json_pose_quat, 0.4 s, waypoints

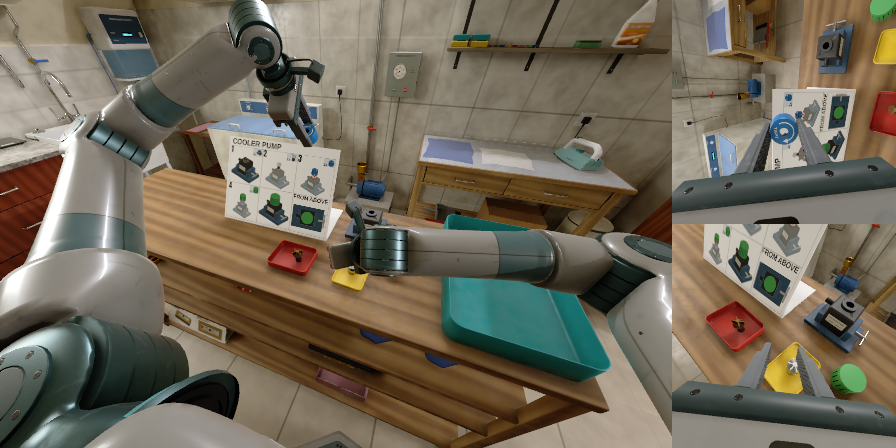R 504 231 944, 48 51 -72, 72 -69 -1, 46. L 633 415 1189, 62 12 -78, -72 -31 -62, 45. Camera 130 45 1383, 67 38 -63, 49 -87 0
{"right": {"position": [0.504, 0.231, 0.944], "rotation": [0.150, -0.853, -0.361, -0.346], "gripper": 0.046}, "left": {"position": [0.633, 0.415, 1.189], "rotation": [0.239, -0.774, 0.538, -0.235], "gripper": 0.045}}

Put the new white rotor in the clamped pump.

{"right": {"position": [0.509, 0.200, 0.943], "rotation": [0.134, -0.865, -0.333, -0.351]}, "left": {"gripper": 0.030}}
